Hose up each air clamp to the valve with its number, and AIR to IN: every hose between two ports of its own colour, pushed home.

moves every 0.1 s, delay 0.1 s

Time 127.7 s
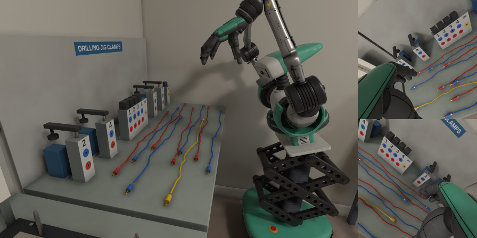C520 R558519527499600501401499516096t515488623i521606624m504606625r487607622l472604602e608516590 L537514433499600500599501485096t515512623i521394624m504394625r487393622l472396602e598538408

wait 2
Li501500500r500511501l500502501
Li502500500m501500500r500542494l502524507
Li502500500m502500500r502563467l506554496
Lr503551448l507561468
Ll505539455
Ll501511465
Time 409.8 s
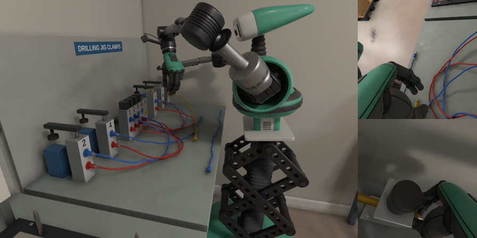C520 R484591632483598487540519590007t511539623i521562627m505561626r490543556l478541551e563526599 L488544468480596518449474582025t515473624i523433625m507434625r490460566l479461559e515491405

R482494498501484506500e509497504
R482493495501491505500e502495500
R483493495500499503500
R488495498500501502500
R495497500500500501500
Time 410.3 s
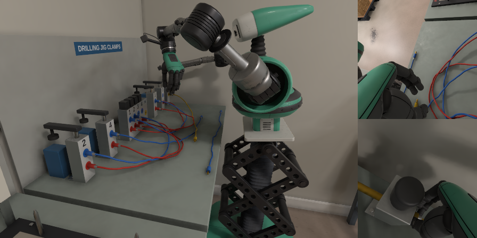C520 R483591632483597485526519595007t513539623i521563628m505560626r490543556l478541551e567525601 L488544468480596518448474582025t515473624i523433625m507434625r490460566l479461559e515491405

R499499501
R500500502500499501500t506534482i497471488m499477488
hold
hold
hold
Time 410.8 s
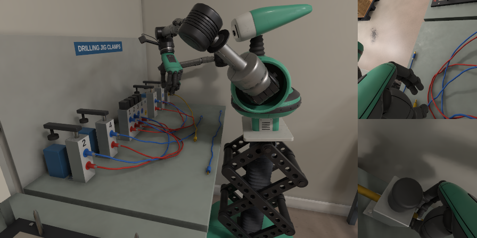C520 R484591633483597485527519594007t514537624i525560627m506558626r490543556l478541551e568526601 L487544467480596518448474581025t515473624i523433625m507434625r490460566l479461559e515491404

Rt506537480
Rt505537481i493474489
Rt504528487i495482492m500486492r500499502l500500501
Rt501508497i498498498m500499498r500497504l501497503
Rt500493500i499509499m500509499r500498508l501498505
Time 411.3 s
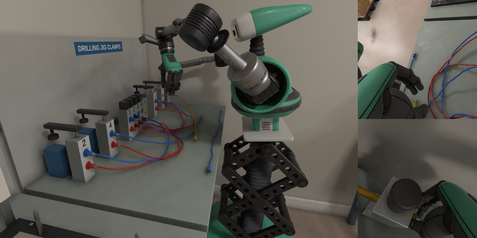C520 R484591633482597485527520594008t515535624i525559627m506557626r490543557l478541551e569526601 L487545467480596518448474581025t515473624i523433625m507434625r490460566l479461559e515491405

Rt500491501i500508499m500510500r500499507
Rt500491500i499506498m500510500l500500503
Rt500495500i499502499m500504500r500500502
Rt500499500i499500500r500500502l500500502
Ri500499500m500499500r500500501
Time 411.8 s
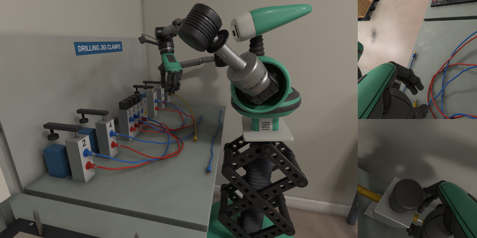C520 R483591633482597485526520594026t515526624i523567625m506568625r490540565l478539557e569526601 L487545467480596518448474581025t515473624i523433625m507434625r490460566l479461559e515491405

Rl500500502
R501498500t500501500
R504490499
R509482498
R524478493l501500500
